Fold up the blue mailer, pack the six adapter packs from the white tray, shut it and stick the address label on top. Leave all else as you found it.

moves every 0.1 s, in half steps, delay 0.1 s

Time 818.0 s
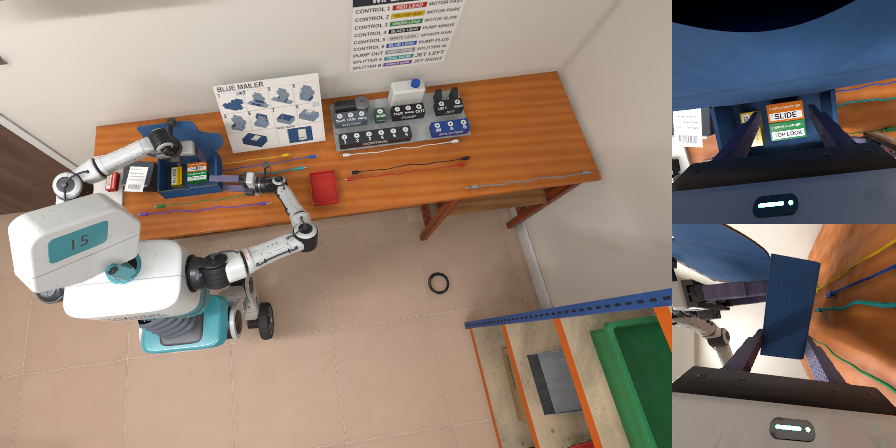C571 R376823407400501505501600500073e473794341 L356813427497597524599500513090e295750370

L422480478
L400496472
L385502468
L379502467
L378504465498502501500
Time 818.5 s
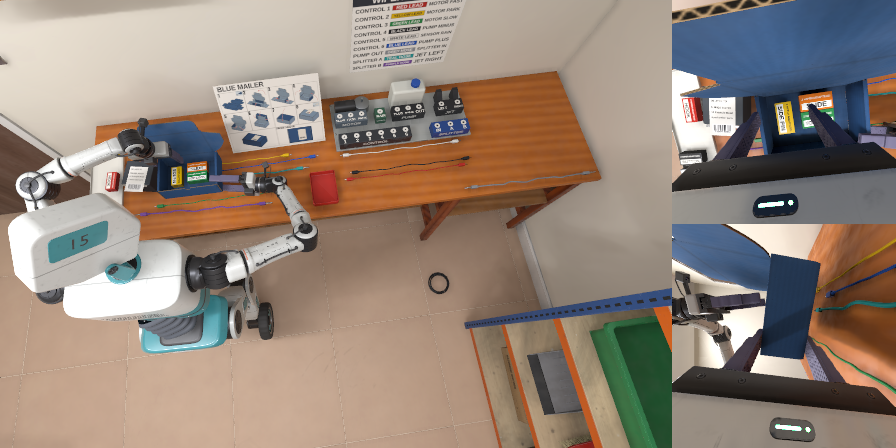C571 R376823407400501505501600500073e473794341 L334807421497597525599500512090e271744366

L378506465
L377510474
L378518485497502500466e409518443
L380534501
L382542515
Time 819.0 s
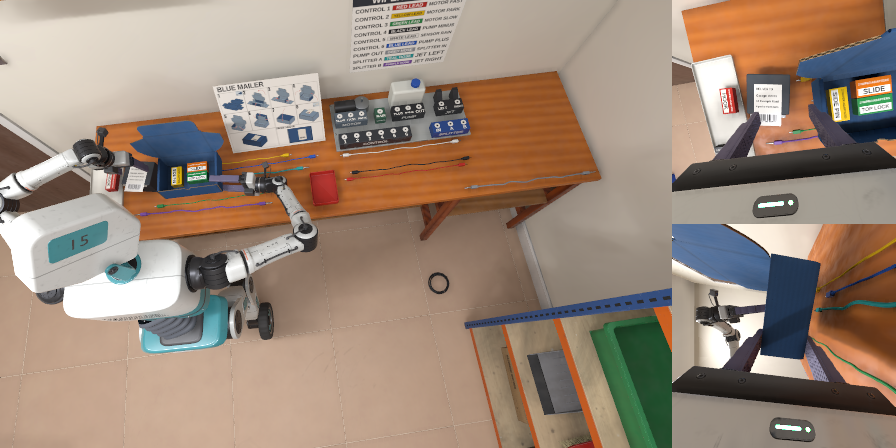C571 R376823407400501505501600500073e473794341 L297810414498597525599499510088e237749350

L384548521500502503500
L386546524
L392546522
L403548519500500500500e472526471
L426550514e481522481
